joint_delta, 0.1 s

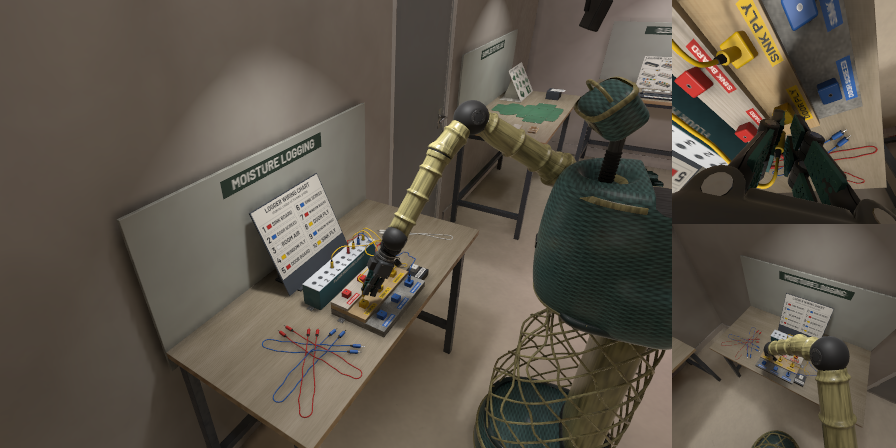R joints 128 -16 35 96 -63 -19 55, 729 256 124, 33 22 -92, -56 83 0, 11. Torso joints 728. Base. Camera 300 1427 1166, 36 -77 -52, -91 -40 -5

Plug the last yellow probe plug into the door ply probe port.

R497492491501498511507489
